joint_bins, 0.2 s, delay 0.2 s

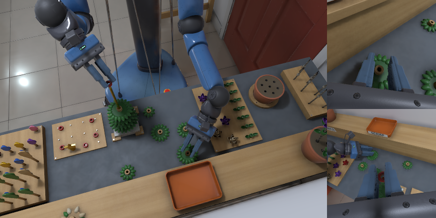R joints -17 17 128 28 -96 160, 527 30 319, 49 64 -60, 79 -61 0, 16. L joints 21 9 84 43 -60 121, 622 287 42, 71 -35 -61, -44 -90 0, 28. Torso joints 641. Base. Camera 867 241 883, -43 -7 -90, -12 99 -2

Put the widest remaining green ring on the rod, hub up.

128 120 125 128 137 123 0 128 128 125 129 130 125 0 128 128 128 128
